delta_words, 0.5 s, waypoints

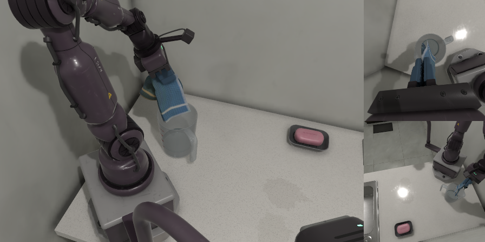R -43 535 673, 40 91 8, 20 0 -98, 4. Camera 813, -1 72 69, 100 1 0

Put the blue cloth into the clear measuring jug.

R right 50 down 87 near 8 tipnear 1 tipleft 4 close 3
